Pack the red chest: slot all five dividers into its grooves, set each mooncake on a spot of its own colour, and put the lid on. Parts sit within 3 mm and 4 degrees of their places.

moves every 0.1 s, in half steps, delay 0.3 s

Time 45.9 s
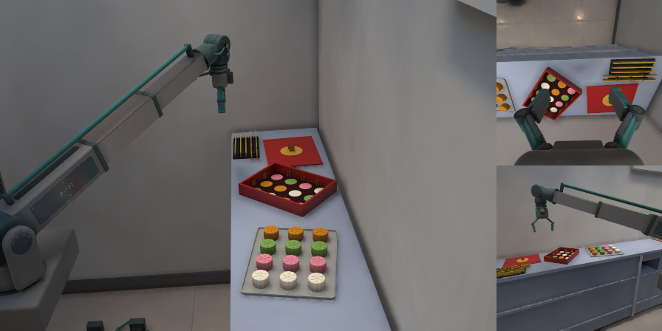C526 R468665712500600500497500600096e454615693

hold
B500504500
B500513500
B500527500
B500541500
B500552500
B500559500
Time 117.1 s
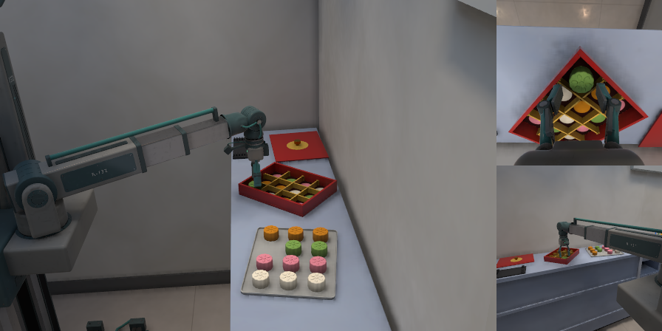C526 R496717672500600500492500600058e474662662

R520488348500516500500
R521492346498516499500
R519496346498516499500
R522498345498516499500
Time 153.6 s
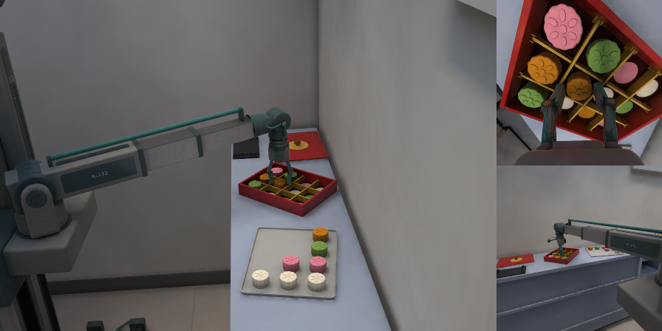C526 R516722678500600500600500492051e494666668

R480472369
R477480357
R476486352
R475490349
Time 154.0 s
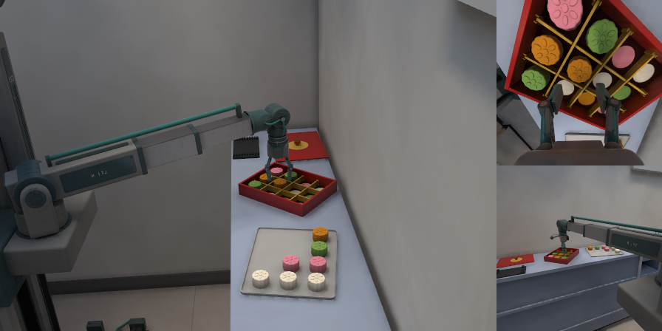C526 R515716667500600500600500492058e491660656

R475492349
R475494349
R475494349
R475496349
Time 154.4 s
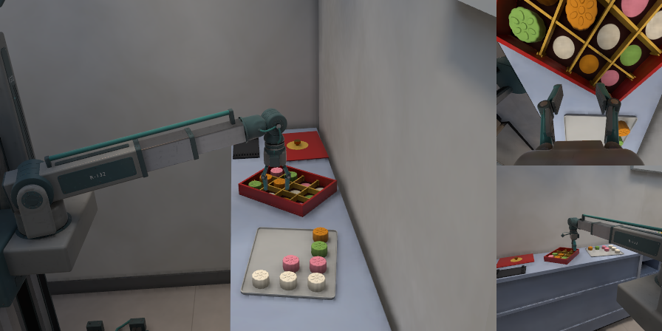C526 R511713644500600500600500492058e487659635

R475496349
R475498349
R475498349
R475500349
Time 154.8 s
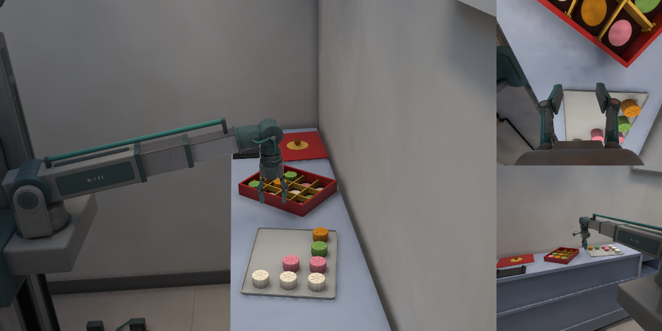C526 R507712621500600500600500492058e482658615

R475500349
R475502349
R475504349
R475506349
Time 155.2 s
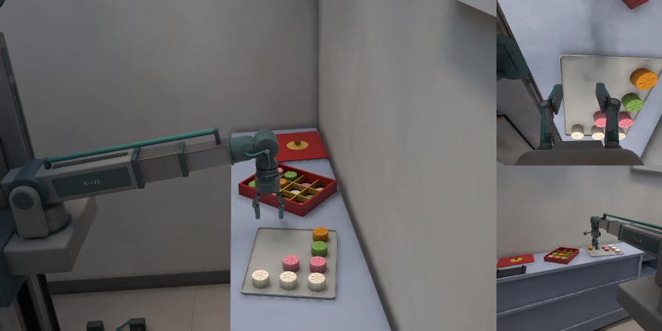C526 R504712597500600500600500492058e478658595

R476508352
R478508359
R480510369
R482514388
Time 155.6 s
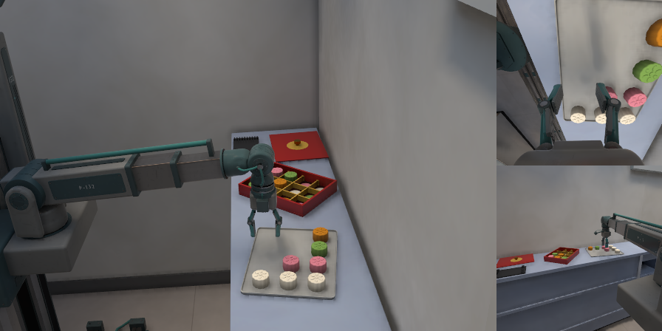C526 R500713574500600500600500492058e475659575

R485516409
R489518438
R495518464500498500500
R497514483
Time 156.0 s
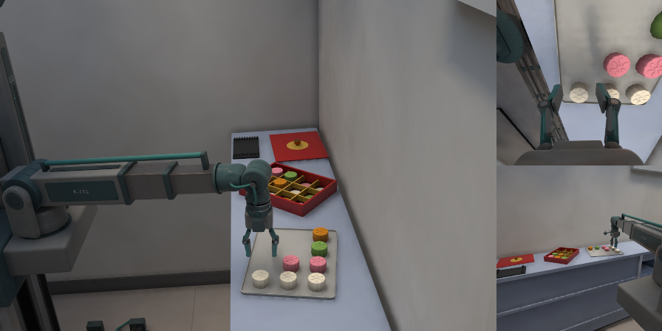C526 R497715552500600500600500492058e473660559

hold
hold
R500502500
hold
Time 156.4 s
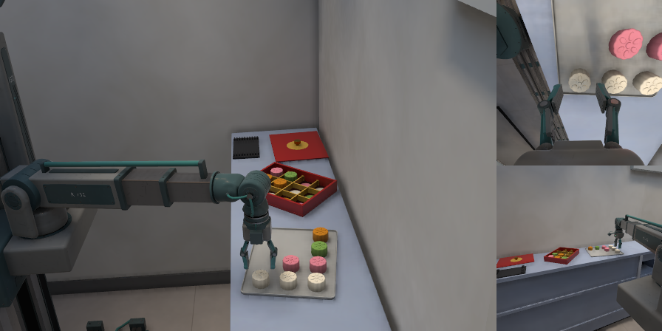C526 R496717548500600500600500492058e472662555

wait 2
R500512500
R502524501
R502534501
R502534501
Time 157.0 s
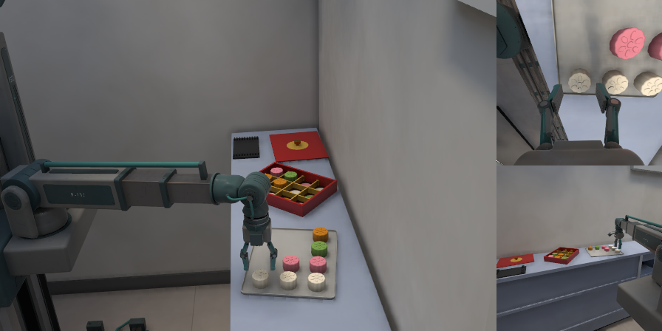C526 R496718548500600500600500492058e472663555

R500528500
R500518500
hold
hold
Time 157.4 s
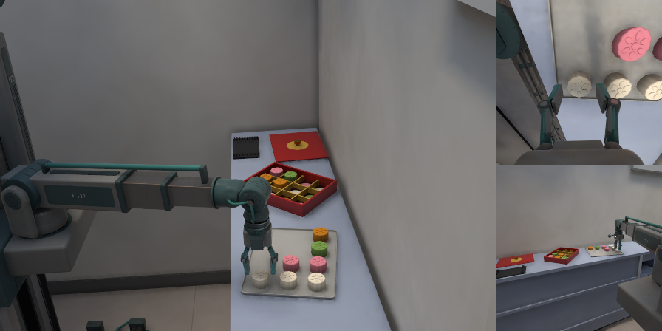C526 R496723548500600500600500492058e472667555

R500502500500500500483
hold
hold
hold
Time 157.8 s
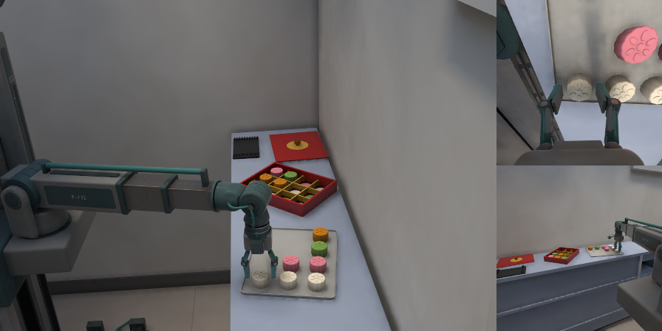C526 R496724548500600500600500492058e472668555

hold
hold
hold
hold
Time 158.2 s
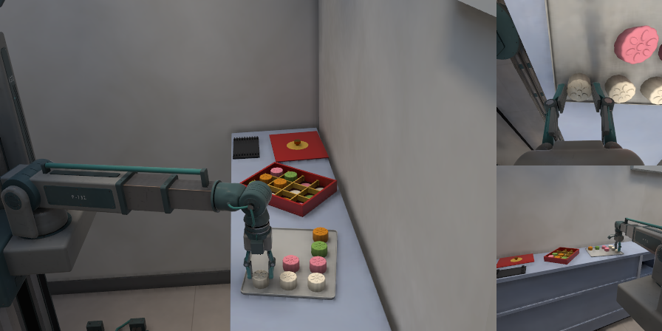C526 R496724548500600500600500492043e472668555

R500486500
R500468504
R503446528
R506434558
R508438596
R511448622
